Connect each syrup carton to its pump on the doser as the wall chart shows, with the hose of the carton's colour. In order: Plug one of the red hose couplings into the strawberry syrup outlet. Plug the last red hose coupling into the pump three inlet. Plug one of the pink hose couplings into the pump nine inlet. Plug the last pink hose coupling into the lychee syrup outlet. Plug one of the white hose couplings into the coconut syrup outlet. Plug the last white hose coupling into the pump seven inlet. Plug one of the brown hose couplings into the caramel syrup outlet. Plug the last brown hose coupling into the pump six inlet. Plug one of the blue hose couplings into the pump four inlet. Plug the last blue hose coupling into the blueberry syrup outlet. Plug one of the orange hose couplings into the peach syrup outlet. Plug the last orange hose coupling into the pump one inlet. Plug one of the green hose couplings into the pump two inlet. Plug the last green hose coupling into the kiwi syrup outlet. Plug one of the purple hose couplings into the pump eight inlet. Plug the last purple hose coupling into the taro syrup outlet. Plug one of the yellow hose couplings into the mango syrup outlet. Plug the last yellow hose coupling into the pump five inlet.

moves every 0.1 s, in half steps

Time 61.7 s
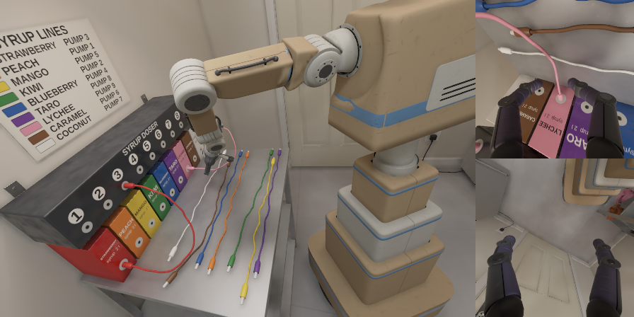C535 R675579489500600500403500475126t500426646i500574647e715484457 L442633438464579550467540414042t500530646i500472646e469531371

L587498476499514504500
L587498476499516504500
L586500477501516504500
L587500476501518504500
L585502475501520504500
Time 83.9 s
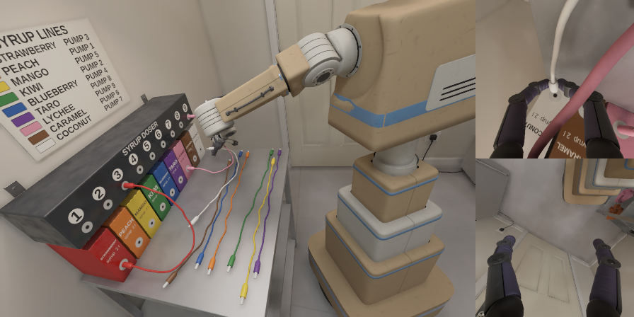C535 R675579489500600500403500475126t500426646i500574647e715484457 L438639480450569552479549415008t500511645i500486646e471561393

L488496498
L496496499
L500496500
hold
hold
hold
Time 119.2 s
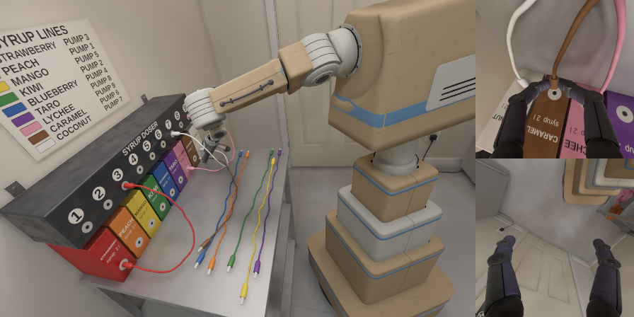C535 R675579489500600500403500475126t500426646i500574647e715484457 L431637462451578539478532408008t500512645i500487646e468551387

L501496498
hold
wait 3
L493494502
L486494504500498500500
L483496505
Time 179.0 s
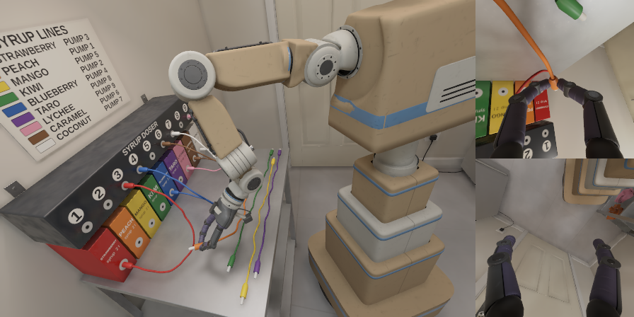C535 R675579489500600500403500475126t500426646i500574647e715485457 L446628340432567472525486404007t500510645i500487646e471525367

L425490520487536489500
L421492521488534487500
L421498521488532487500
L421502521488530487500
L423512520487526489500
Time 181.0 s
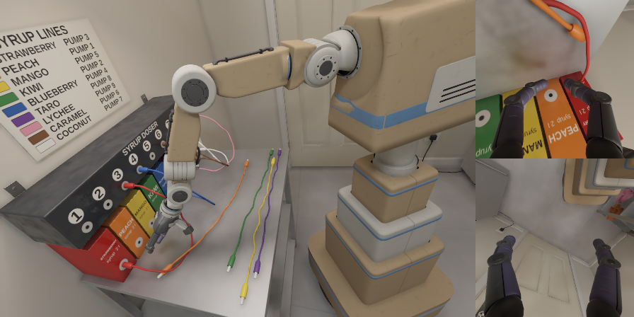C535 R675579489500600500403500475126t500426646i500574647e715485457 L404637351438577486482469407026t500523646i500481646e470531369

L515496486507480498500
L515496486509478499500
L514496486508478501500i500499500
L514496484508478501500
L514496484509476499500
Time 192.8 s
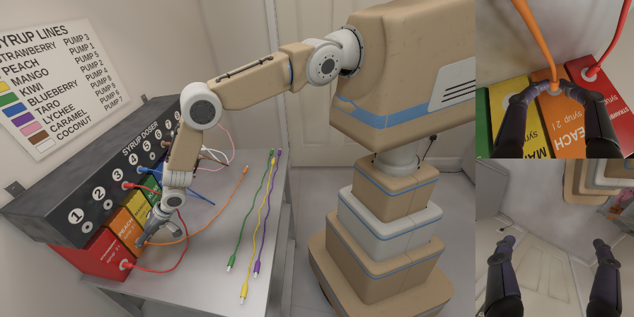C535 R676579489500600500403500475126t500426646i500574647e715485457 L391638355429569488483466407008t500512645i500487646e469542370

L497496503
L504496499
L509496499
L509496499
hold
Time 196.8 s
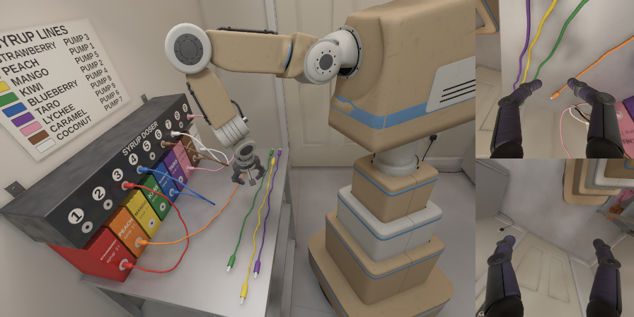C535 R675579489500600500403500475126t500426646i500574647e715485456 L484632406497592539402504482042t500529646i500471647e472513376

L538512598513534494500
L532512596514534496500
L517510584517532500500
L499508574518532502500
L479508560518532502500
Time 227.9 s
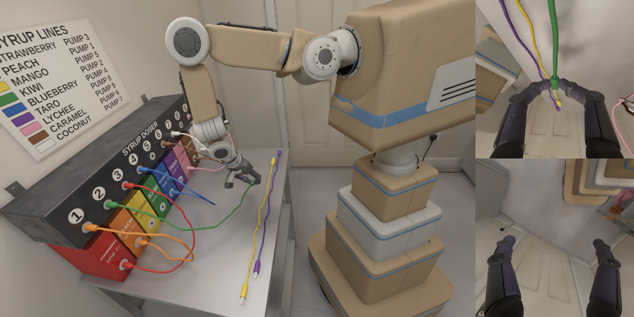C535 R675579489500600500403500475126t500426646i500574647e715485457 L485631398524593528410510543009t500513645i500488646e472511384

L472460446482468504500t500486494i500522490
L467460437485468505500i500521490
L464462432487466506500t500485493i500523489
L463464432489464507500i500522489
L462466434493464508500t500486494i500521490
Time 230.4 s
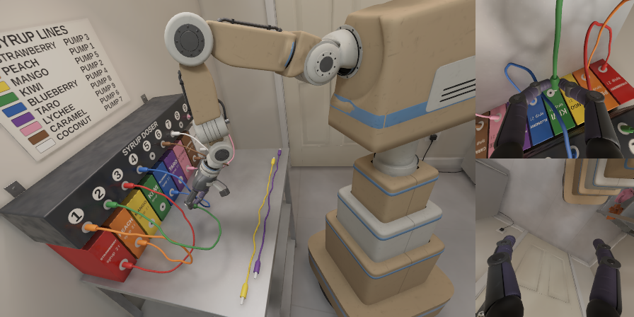C535 R675579489500600500403500475126t500426646i500574647e715485457 L434623375440580496461467414008t500513645i500488646e474508374

L414516533526476499500t500470482i500542470
L425528537531480496500
L437538539534486495500
L450544540532490494500
L461540533525492496500
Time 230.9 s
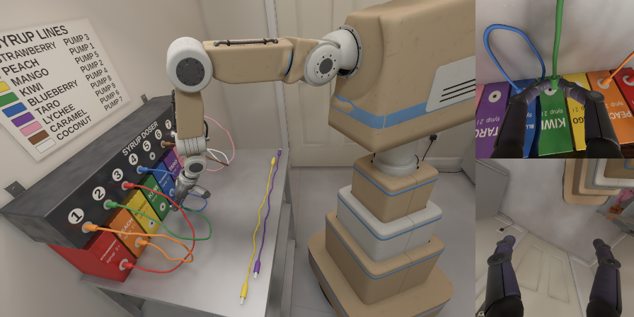C535 R675579489500600500403500475126t500426646i500574647e715485457 L416633385444582509474494404007t500512645i500488646e471519372

L469530527518494498500
L479518518
L488508511504500499500t500473484i500540473
L494502504t500479489i500533481
L497498501t500484493i500525487
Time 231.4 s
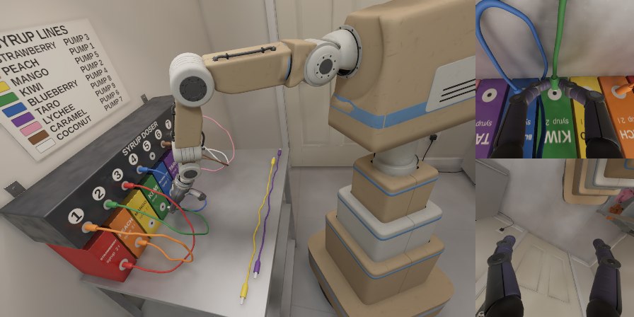C535 R675579489500600500403500475126t500426646i500574647e715485457 L411637389444582514476500403008t500512645i500488646e470527371

L500498500499500502500t500487494i500521490
hold
hold
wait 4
L501496498
L493494502499502496500
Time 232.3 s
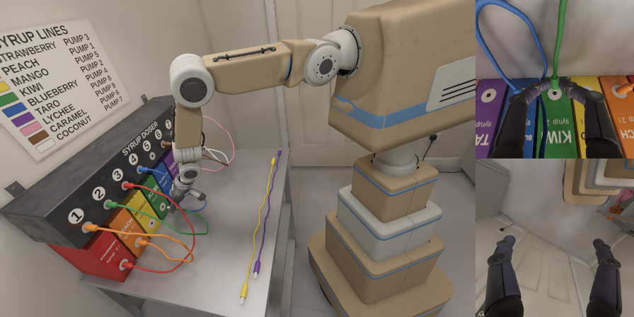C535 R675579489500600500403500475126t500426646i500574647e715485457 L410637389444582513476500403009t500513645i500488646e470527371

L486492504500502494500
L481492506499502496500
L481496506
L482496504
L483496505
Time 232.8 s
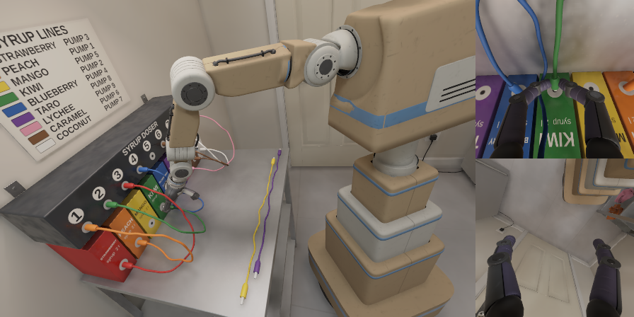C535 R675579489500600500403500475126t500426646i500574647e715485457 L405637390447584514475500403009t500513645i500488646e469529372

L483494505
L486496504
L487496502t500483492i500526487
L486496504t500480490i500530483
L490496503t500477488i500534480
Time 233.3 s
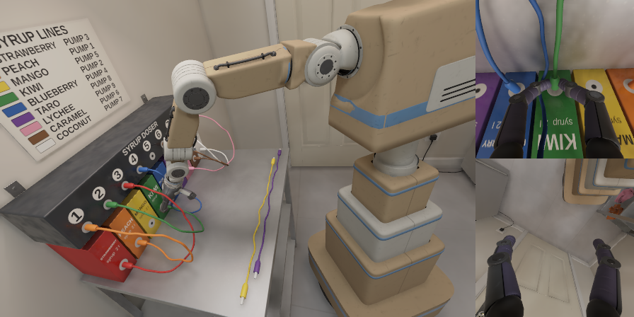C535 R675579489500600500403500475126t500426646i500574647e715485457 L403637391447584514475500403008t500513645i500488646e469531372

L489494502t500474486i500537476
L484496503t500472483i500540472
L479496505t500471482i500542470
L473496505
L470498506
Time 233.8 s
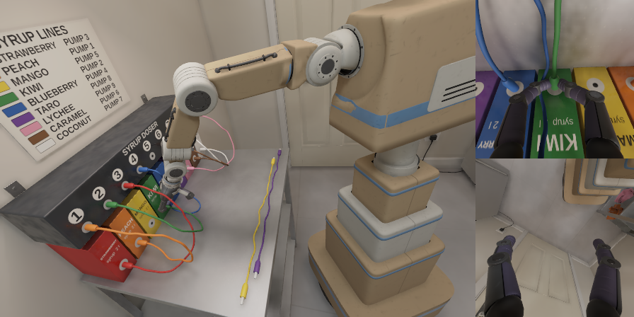C535 R676579489500600500403500475126t500426646i500574647e715485457 L401637392447584513475500403007t500512644i500488646e469533372

L475498506
hold
L488496504
L496496501
L503496499
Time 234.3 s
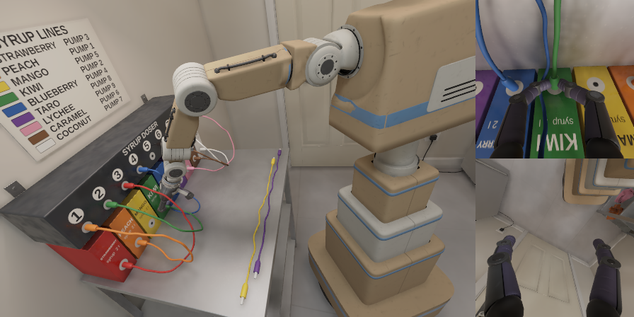C535 R675579489500600500403500475126t500426646i500574647e715485457 L401637392447584514475500403007t500512644i500488646e469533372

L508496496
L508494496
Lt500474485i500539474
L507496498t500473484i500540472
Lt500472483i500542470
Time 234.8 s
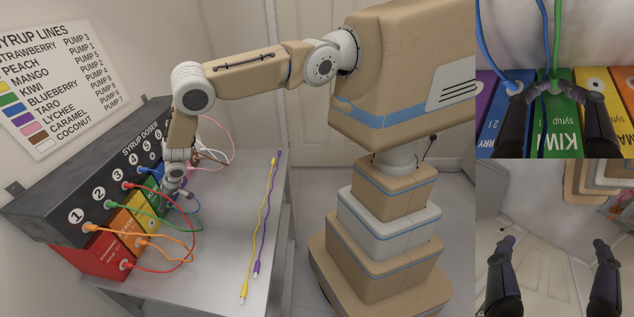C535 R675579489500600500403500475126t500426646i500574647e715485456 L401637392446583514475500403007t500512644i500488646e469531372

Li500541471
L507494498t500482490i500530482
L510492497t500501499i500505496
L515488495t500516501i500485500
L522482491t500517502i500481501
L534474487499502497500t500515502i500479502
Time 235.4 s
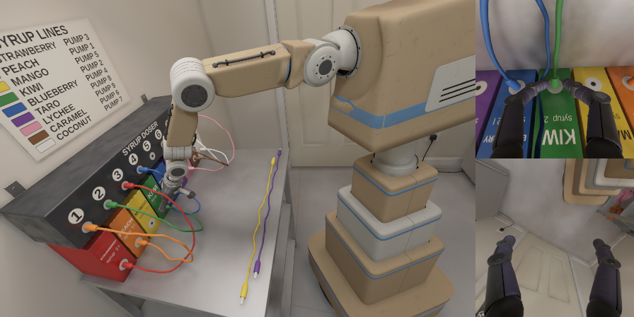C535 R675579489500600500403500475126t500426646i500574647e715485456 L403635391446583514475500403029t500525646i500479645e469529372

L546470484t500505500i500490501
L560470479499502497500i500498500
L568470475497504497500t500499500
L573472473497504497500
L575474473497504497500i500501500
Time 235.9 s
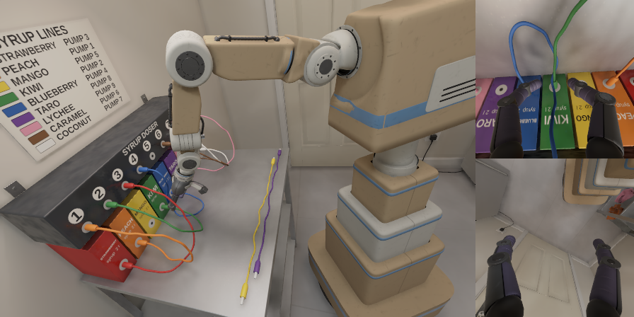C535 R675579489500600500403500475126t500426646i500574647e715485457 L419628386449585513472498404043t500530646i500470646e472515371

L575476473497504497500e514458507
L575478473498504495500
L578480472498504495500
L577480474497506497500
L577482474497506497500
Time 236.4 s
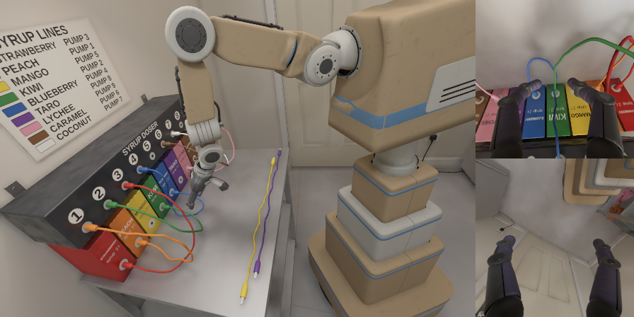C535 R675579489500600500403500475126t500426646i500574647e715485456 L437624380452587512469496405042t500529646i500471646e476506372

L577484474498508495500
L583484474499512496500
L589486476501516496500
L588492484503522497500
L585500500506528496500
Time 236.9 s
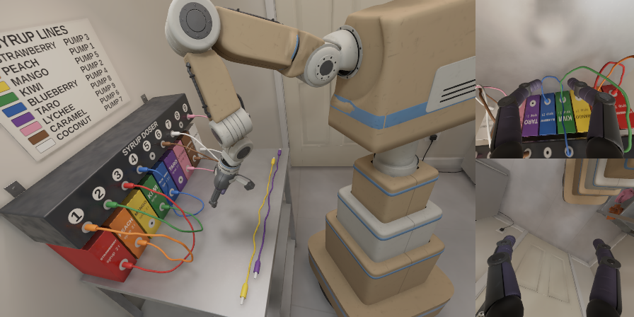C535 R675579489500600500403500475126t500426646i500574647e715485456 L459620374456588516459496409042t500529646i500471646e479504367

L573508521510532497500
L561514538513536498500
L547520555515536499500
L539522565518534498500
L534524573518534496500
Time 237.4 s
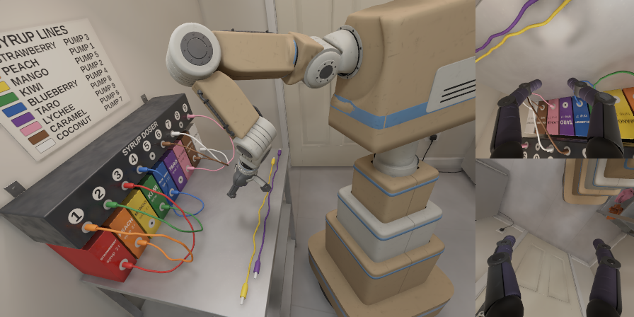C535 R675579489500600500403500475126t500426646i500574647e715485457 L476625386467586539432507427042t500529646i500471646e476516361

L533524582518536496500
L531524585517534495500
L533522588515534495500
L534520590515534495500
L538518592515534495500
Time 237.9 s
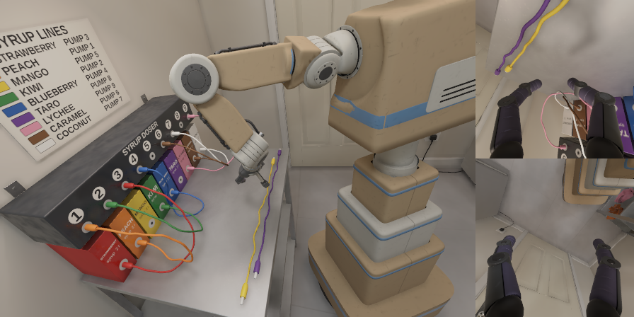C535 R675579489500600500403500475126t500426646i500574647e715485457 L484631410486579559413519454042t500529646i500471646e472526363

L544512592513534494500
L549508589510534495500
L557502586508534496500
L566496585504536499500
L570488580503534503500
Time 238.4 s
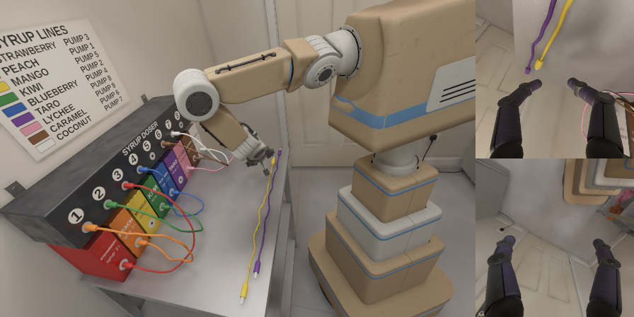C535 R675579489500600500403500475126t500426646i500574647e715485456 L498634435509574567404525485042t500529646i500471646e470535368

L574484573502534507500
L576482567498534512500
L570484559497532516500
L554494546496528522500
L537504534496524524500
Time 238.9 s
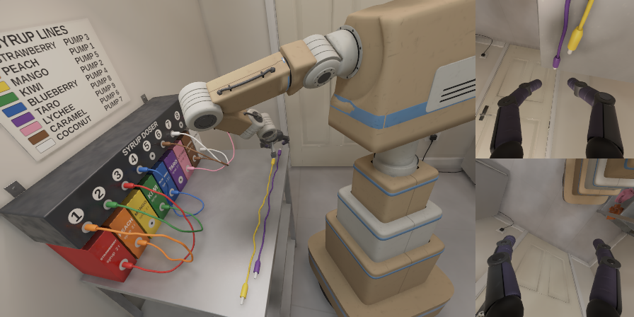C535 R675579489500600500403500475126t500426646i500574647e715485456 L516631452518577562402512513042t500529646i500471646e468546376

L517514523496518522500
L503522516497512516500
L497522509499506510500
L497518503
L500510500
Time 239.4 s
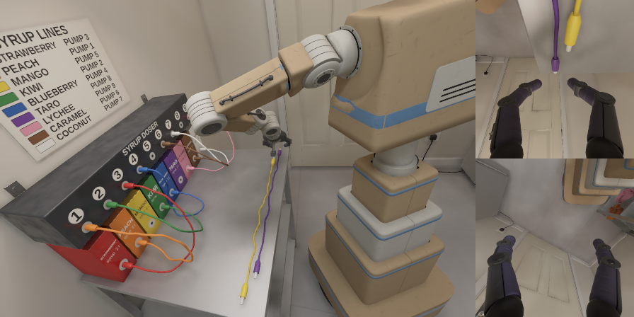C535 R675579489500600500403500475126t500426646i500574647e715485456 L517636457514580559403500523042t500529646i500471646e469553382

L500502500
hold
L501498498
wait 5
L501498498
L499498497
hold
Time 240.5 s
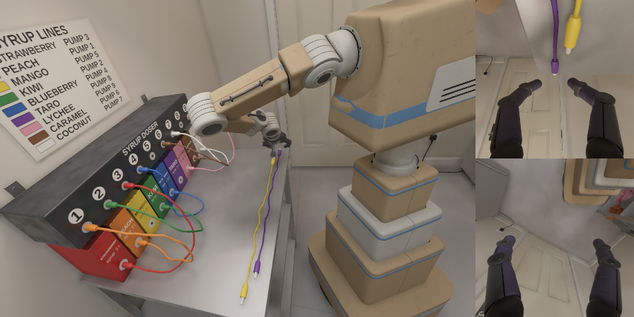C535 R675579489500600500403500475126t500426646i500574647e715485456 L517637457514580558403500523042t500529646i500471646e469553382

hold
hold
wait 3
L502510501499502502500t500494500i500505500
L502522501
L503528499500502500500t500494500
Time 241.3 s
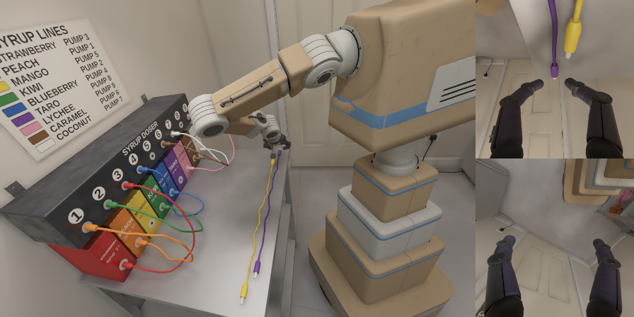C535 R675579489500600500403500475126t500426646i500574647e715485456 L517641457514580558403500524033t500524646i500475646e469555383

L501526498500502500500t500494500i500505500
L503520499t500494500
L503516499t500494500i500505500
L501512498t500494500i500505500
L501508498t500494500
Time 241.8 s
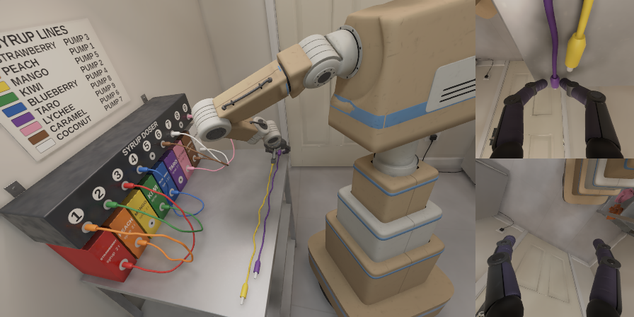C535 R675579489500600500403500475126t500426646i500574647e715485456 L517646457515580558403500524018t500515646i500481646e470558384

L501506498t500494500i500505500
L501504498t500494500i500505500
Lt500499500i500501500
L503504497t500494497i500509497
Lt500488494i500518492
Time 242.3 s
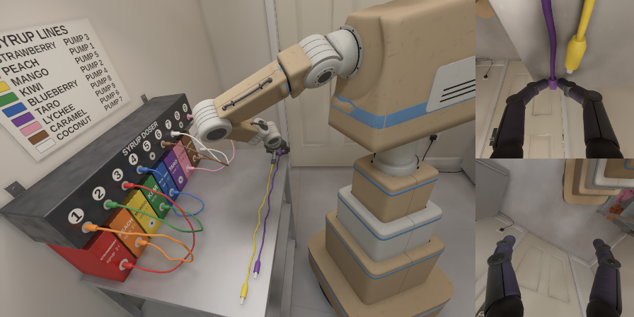C535 R675579489500600500403500475126t500426646i500574647e715485456 L517646458514580558403500524011t500511646i500484646e470559384

Lt500484492i500524489
L501502496i500522490
L501500496i500522490
L501496496t500485493
L501492496
L501488498t500487494i500519492
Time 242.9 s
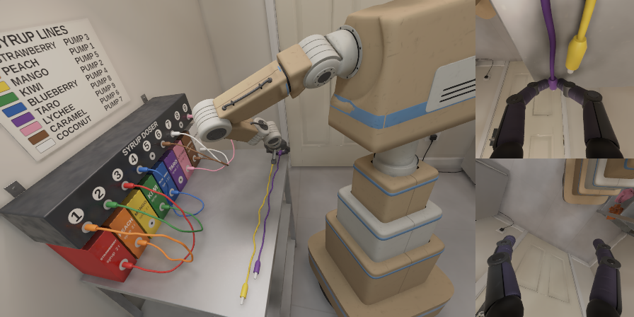C535 R675579489500600500403500475126t500426646i500574647e715485456 L517646457514580558403500524009t500510645i500484646e470559384

L501484498t500492497i500512496
L503484499t500494498i500510497
L503488499
hold
hold
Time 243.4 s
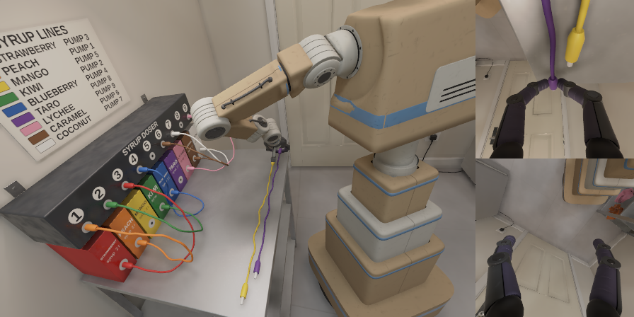C535 R675579489500600500403500475126t500426646i500574647e715485456 L517644457514580558403500524010t500511646i500484646e470557384

hold
L501486498t500489495i500516493
L498472499503498499500t500486493i500521490
L491458501504492495500t500485493
L480448503507488492500i500521490
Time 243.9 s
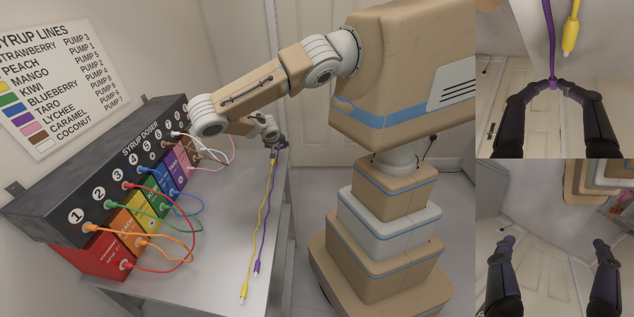C535 R675579489500600500403500475126t500426646i500574647e715485456 L515637458514579560402502521009t500510646i500484646e469554382

L462440499510482489500
L445436493512474485500
L433436481512470483500t500484492i500524489
L426438470510466484500t500481490i500528486
L425438467505466487500t500478488i500532482e517424447
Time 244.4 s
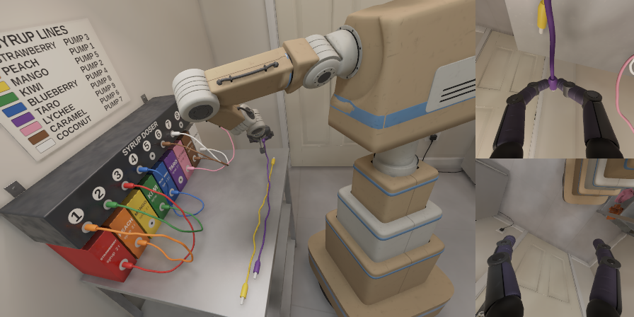C535 R675579489500600500403500475126t500426646i500574647e715485456 L499621453507572569401514496009t500510645i500485646e469536370

L423432471498466487500t500475486i500536479e524424443
L427426485493466489500t500477487i500535480
L431422497488466492500t500482491i500528486
L434420506487466493500t500479489i500532483
L435422511487466495500t500476486i500536479
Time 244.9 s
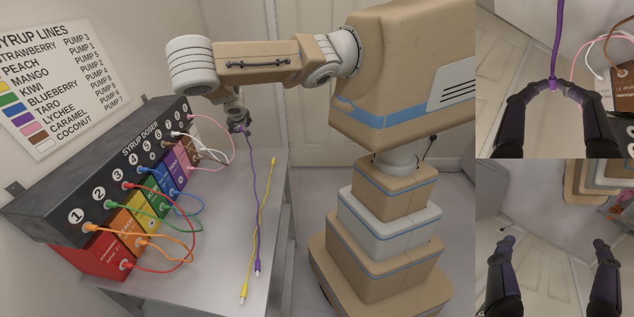C535 R675579489500600500403500475126t500426646i500574647e715485456 L479602451492577564409521464008t500509645i500485646e475519359

L440430513487464495500t500473484i500539475
L447436513488464498500t500471481i500543471
L449446514490462503500
L451454512492462504500
L456464512492464504500e475528553
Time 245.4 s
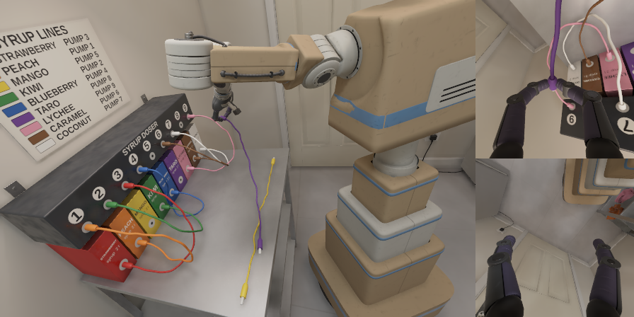C535 R675579489500600500403500475126t500426646i500574647e715485456 L464587454474582551426517435007t500509645i500485646e473518365

L456472510494464506500e479518560
L456482510493464508500e489482562
L456490510493466508500t500474485i500539475e503450565
L453496513493466508500t500475485i500539476
L445502517493466508500t500480489i500532482
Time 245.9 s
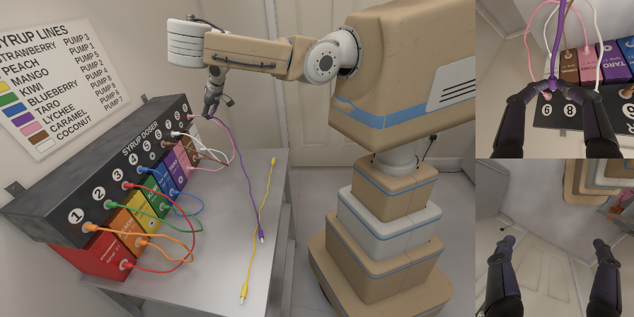C535 R675579489500600500403500475126t500426646i500574647e715485456 L451585457455583534450508414008t500509645i500485646e472511382

L441510517493466508500t500477487i500536479
L435516517495466509500t500474485i500540475
L436518518495472509500t500471482i500543471
L444516514495480507500
L459510509496488505500
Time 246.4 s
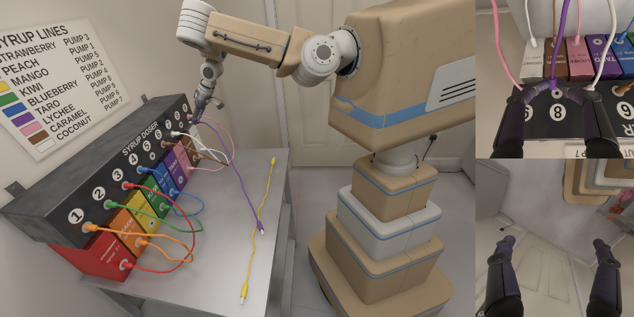C535 R675579489500600500403500475126t500426646i500574647e715485456 L436589461444581517472501404007t500509645i500485646e476505403

L471504503499494502500t500472482
L483500500t500474484i500540474
Lt500479488i500533481
L499498497t500485493i500525488
Lt500487494i500522490
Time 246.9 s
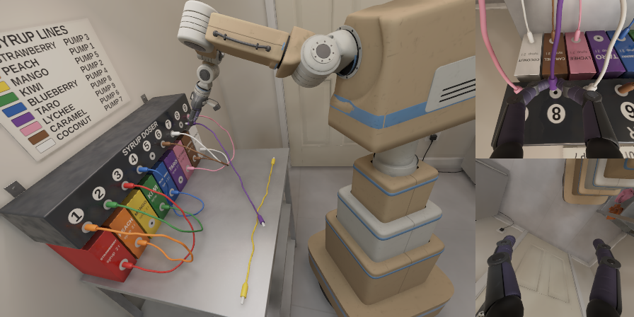C535 R675579489500600500403500475126t500426646i500574647e715485456 L431590462443581515474500403008t500509645i500485646e476506405

Lt500487494
hold
hold
hold
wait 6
L492494497498496495500
